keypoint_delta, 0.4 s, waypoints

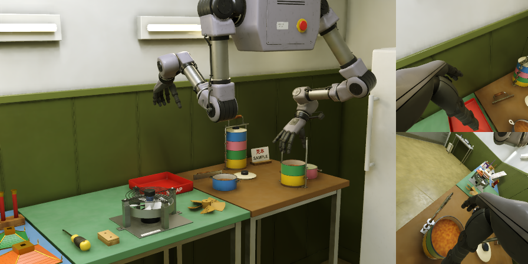R 424 500 2043, -3 100 0, -73 -2 -68, 96, tips 18 -25 118, 26 106 123, 5 109 122, -16 104 121, -44 121 87. L -111 283 1999, 27 94 21, 54 3 -84, 96, tips 15 12 123, 26 -105 124, 5 -106 125, -16 -106 122, -40 -102 103. Base. Camera 664, 0 20 98, 100 1 0

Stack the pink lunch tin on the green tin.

R530433547492499511516501488t497495495i501510496m500507496r499513495l499504495 L500500500500500500500500500 B500500500
